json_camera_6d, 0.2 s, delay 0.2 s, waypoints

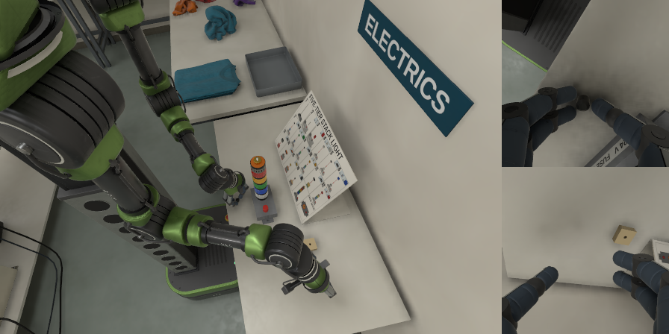R 189 293 721, 35 32 88, -53 -70 47, 56, tips 0 -37 145, 12 37 147, -12 36 147. L -54 127 1047, 6 57 82, 76 -56 34, 15, tips 0 15 144, 12 -17 146, -12 -16 146. Base. Camera 947, -9 -56 -83
{"right": {"position": [0.189, 0.293, 0.721], "rotation": [-0.771, 0.632, 0.075, -0.532, -0.704, 0.469], "gripper": 0.056, "thumb": [0.000, -0.037, 0.145], "index": [0.012, 0.037, 0.147], "middle": [-0.012, 0.036, 0.147]}, "left": {"position": [-0.054, 0.127, 1.047], "rotation": [-0.652, -0.595, 0.470, 0.756, -0.562, 0.337], "gripper": 0.015, "thumb": [0.000, 0.015, 0.144], "index": [0.012, -0.017, 0.146], "middle": [-0.012, -0.016, 0.146]}, "base": [0.000, 0.000, 0.000]}

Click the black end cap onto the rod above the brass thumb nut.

{"right": {"position": [0.188, 0.293, 0.721], "rotation": [-0.771, 0.632, 0.075, -0.532, -0.704, 0.469], "gripper": 0.057, "thumb": [0.000, -0.037, 0.145], "index": [0.012, 0.036, 0.147], "middle": [-0.012, 0.036, 0.147]}, "left": {"position": [-0.054, 0.128, 1.047], "rotation": [-0.641, -0.603, 0.475, 0.765, -0.553, 0.330], "gripper": 0.008, "thumb": [0.000, 0.013, 0.146], "index": [0.012, -0.011, 0.147], "middle": [-0.012, -0.010, 0.147]}, "base": [0.000, 0.000, 0.000]}
